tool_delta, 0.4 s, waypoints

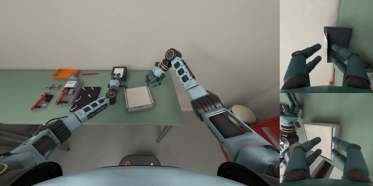R 71 466 443, -51 85 -13, 84 52 16, 25, tips 18 -21 131, 19 20 131, -19 21 131, -19 -21 131. L -179 508 558, 1 10 99, 0 99 -10, 25, tips 19 20 131, 19 -21 131, -19 -21 131, -19 21 131. Base. Head 0 52. Camera 1434, 0 79 61, 100 0 0

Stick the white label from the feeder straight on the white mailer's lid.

R500500500500500500501t500500500i500500500m500500500r500499500 L499500501500499500492t500496501i500505500m500505500r500496501 B500500500 E499500
